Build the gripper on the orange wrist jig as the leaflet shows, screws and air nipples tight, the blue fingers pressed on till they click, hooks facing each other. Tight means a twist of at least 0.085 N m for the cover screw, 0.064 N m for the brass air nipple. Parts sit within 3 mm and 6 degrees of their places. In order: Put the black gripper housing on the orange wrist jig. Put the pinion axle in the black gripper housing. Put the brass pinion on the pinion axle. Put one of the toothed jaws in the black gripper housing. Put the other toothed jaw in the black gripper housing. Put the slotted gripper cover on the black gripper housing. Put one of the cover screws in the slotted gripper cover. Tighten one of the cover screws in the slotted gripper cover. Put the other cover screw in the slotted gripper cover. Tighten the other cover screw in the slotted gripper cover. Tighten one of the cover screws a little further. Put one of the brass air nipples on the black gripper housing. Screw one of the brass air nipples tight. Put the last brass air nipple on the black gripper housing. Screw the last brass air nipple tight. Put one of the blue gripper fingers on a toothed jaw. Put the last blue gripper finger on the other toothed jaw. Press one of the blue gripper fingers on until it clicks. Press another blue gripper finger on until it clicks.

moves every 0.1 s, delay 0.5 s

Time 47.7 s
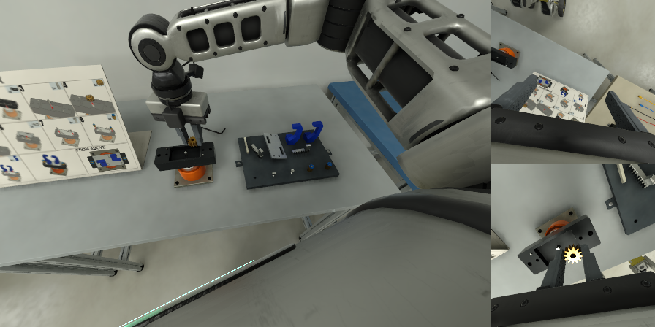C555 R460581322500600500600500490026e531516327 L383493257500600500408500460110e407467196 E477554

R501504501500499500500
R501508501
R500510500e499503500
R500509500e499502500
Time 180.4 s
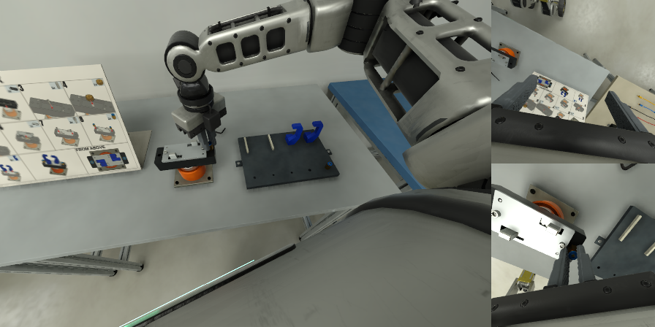C555 R475584325500600500563500578014e546516330 L383493257500600500408500460110e407467196 E477554

R500500500500557500500
R500500500500559500500e498494499
R500500500500559500500
R500500500500560500500
R500500500500560500500e498495499
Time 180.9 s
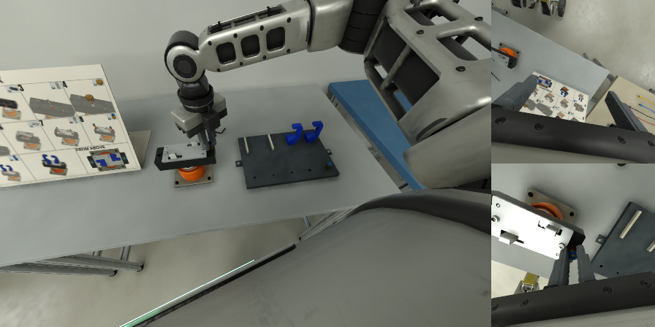C555 R475584325500600500579500561013e546515330 L383493257500600500408500460110e407467196 E477554

R500500500500559500500
R500500500500559500500e497492498
R501500500500560500500
R501500500500560500500
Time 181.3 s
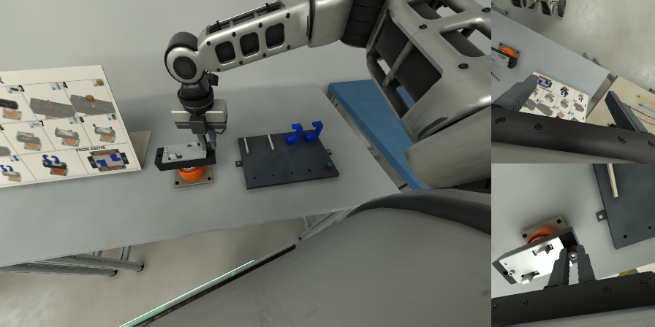C555 R475585325500600500598500480013e545513329 L383493257500600500408500460110e407468196 E477554

R501500500500559500500e497493498
R500500500500559500500
R500500500500560500500
R500500500500560500500e498493498
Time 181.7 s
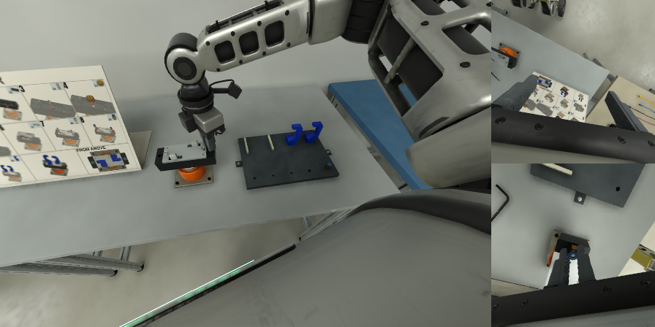C555 R475585325500600500547500412013e544510329 L382493257500600500408500460110e407468196 E477554

R501500500500559500500
R501500500500559500500e497490497
R500500500500560500500
R500500500500560500500e496490496
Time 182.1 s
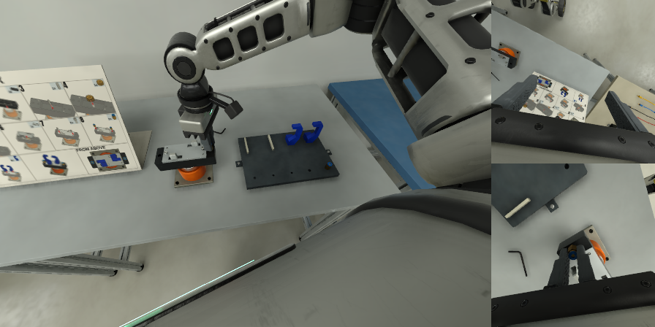C555 R475585325500600500463500407013e544508328 L383493257500600500408500460110e407468196 E477554

R500500500500559500500
R500500500500559500500e497490496
R500500500500559500500
R500500500500560500500e495487494
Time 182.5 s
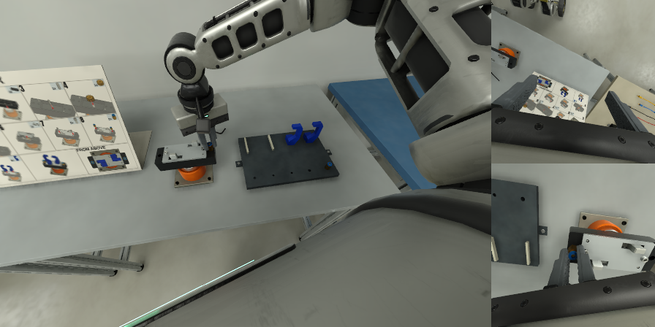C555 R475585325500600500405500469013e542504327 L383493257500600500408500460110e407468196 E477554

R500500500500556500500
R500500500500535500500
R500500500500513500500
hold
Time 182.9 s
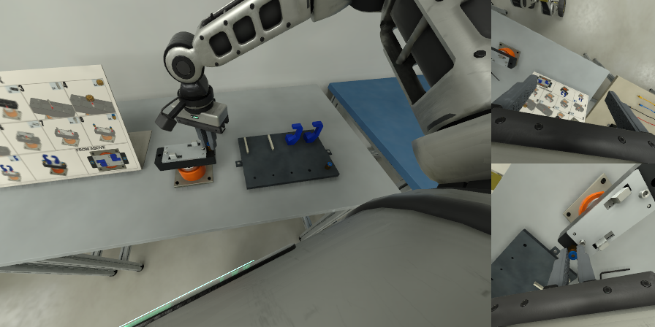C555 R475585325500600500421500562013e541500325 L383493257500600500408500460110e407468196 E477554

hold
R500500500500500500510
R500500500500500500509
hold
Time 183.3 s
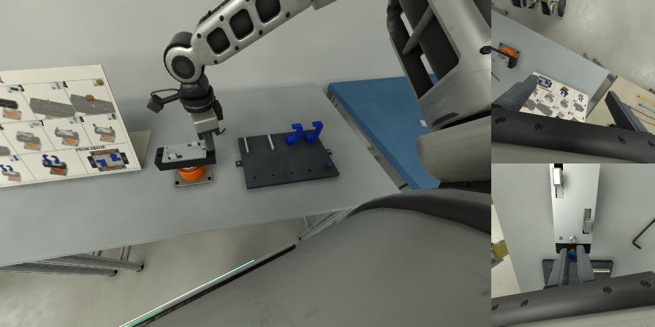C555 R475585325500600500464500593013e539497324 L383493257500600500408500460110e407468196 E477554

hold
R500500500500496500500
R500500500500475500500
R500500500500452500500e504508504
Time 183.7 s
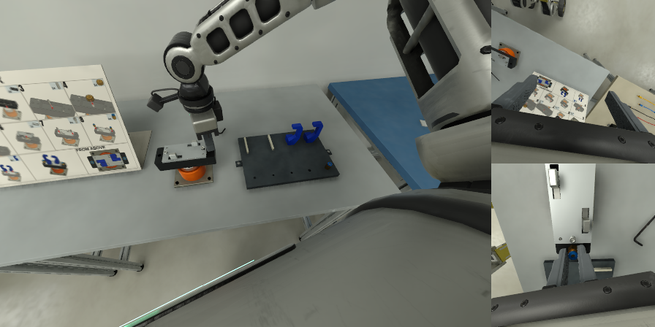C555 R475585325500600500464500593023e539497324 L383493257500600500408500460110e407467196 E477554

R501501500500441500500
R500500500500439500500
R500500500500439500500e504509504
R500500500500439500500
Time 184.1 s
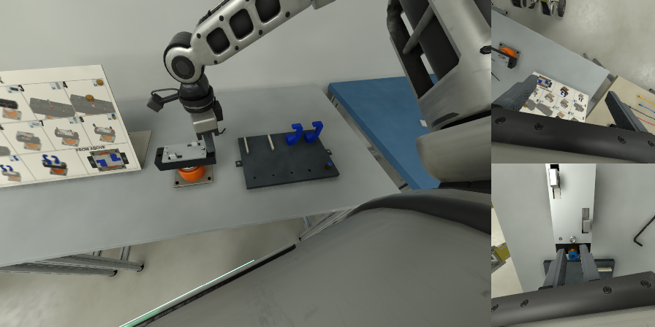C555 R475585325500600500458500591022e540498324 L383493257500600500408500460110e407467196 E477554

R500500500500439500500
R500500500500439500500e503509503
R500500500500439500500
R500500500500439500500e502507502
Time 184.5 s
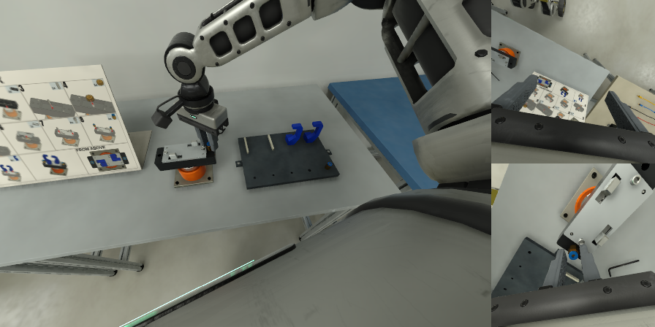C555 R475585325500600500402500518022e542502326 L383493257500600500408500460110e407468196 E477554

R500501500500439500500
R500500500500439500500
R500500500500439500500e501506502
R500500500500443500500
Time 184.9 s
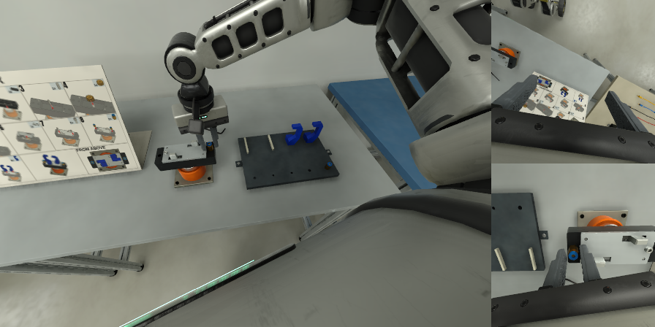C555 R475585325500600500418500443022e543506328 L382493257500600500408500460110e407468196 E477554

R500500500500464500500
R500501500500486500500
R500500500
hold
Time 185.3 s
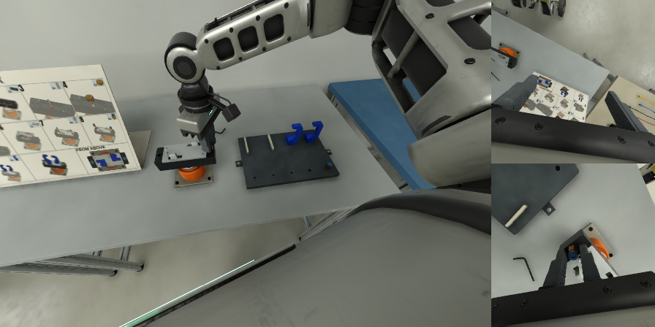C555 R475585325500600500504500400022e544510329 L383493257500600500408500460110e407468196 E477554

hold
hold
R500500500500500500478
hold
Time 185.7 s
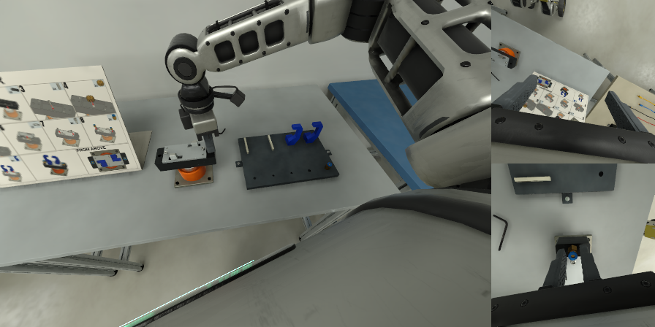C555 R475585325500600500537500407022e545511329 L383493257500600500408500460110e407468196 E477554

hold
hold
R500500500500513500500
R500500500500535500500e498493498
R500500500500551499500
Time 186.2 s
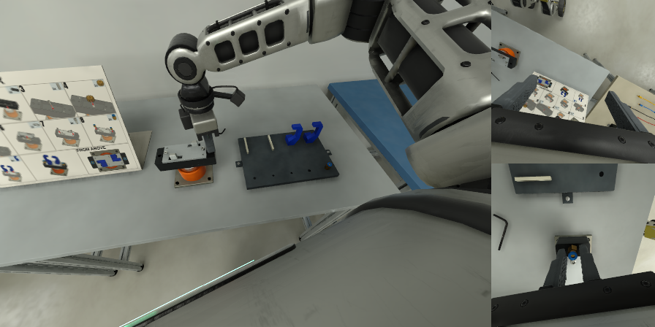C555 R475585325500600500536500407014e545511329 L383493257500600500408500460110e407468196 E477554

R500500500500556499500
R500500500500557500500e498493498
R500500500500558500500
R500500500500558500500
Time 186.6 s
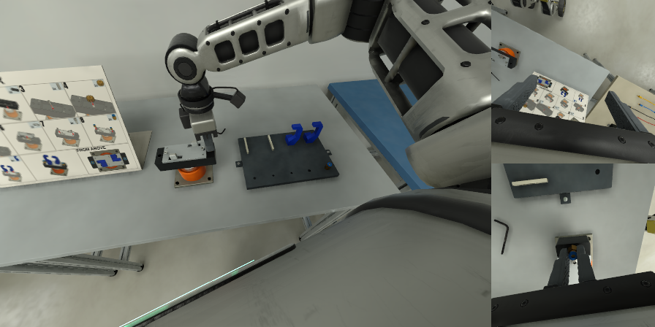C555 R475585325500600500514500401013e544510329 L382493257500600500408500460110e407468196 E477554

R500500500500557500500e497491497
R500500500500557500500
R500500500500557500500
R500500500500557500500e496489496
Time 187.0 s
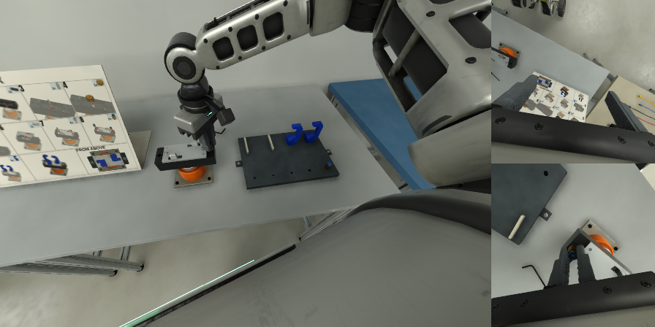C555 R475585325500600500436500423013e543507328 L383493257500600500408500460110e407468196 E477554

R500500500500557500500
R500500500500558499500
R500500500500558500500
R500500501500545500500e496491496
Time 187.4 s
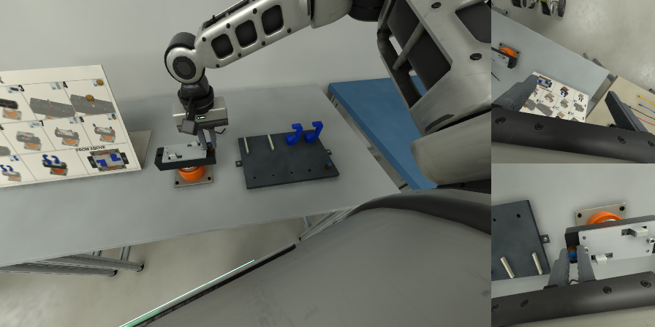C555 R475585325500600500400500496013e543504327 L383493257500600500408500460110e407467196 E477554

R500500501500523500500
hold
hold
hold
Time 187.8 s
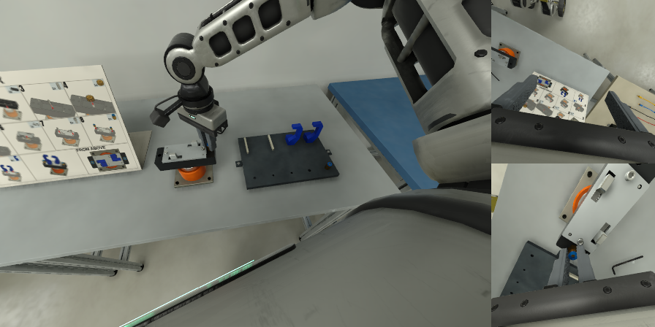C555 R475585325500600500437500577015e541500325 L383493257500600500408500460110e407468196 E477554

R499500501501501500512
hold
hold
hold
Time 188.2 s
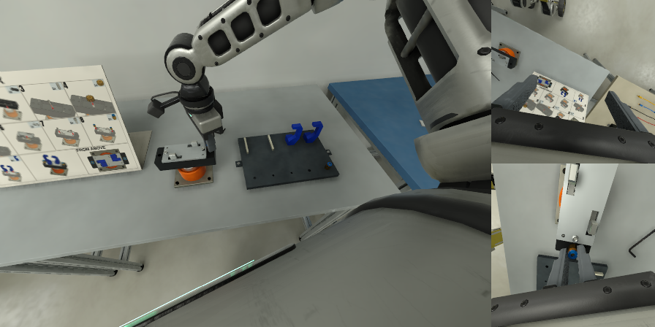C555 R475585325500600499446501584015e540498324 L383493257500600500408500460110e407468196 E477554

R501493500
R504480500500499500500
R516476500500494501500
R534484500499487501500
R547496500499480500500e546497498
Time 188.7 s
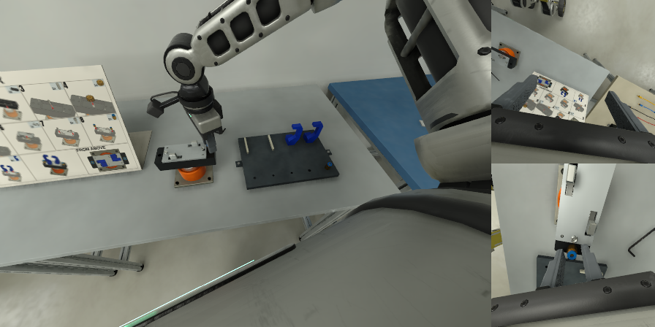C555 R475585325500600500447500585027e540498324 L383493257500600500408500460110e407468196 E477554

R551505500500474499500
R551509499500471499500
R551512499500470500500e553519495
R551512500500470500500e556526492
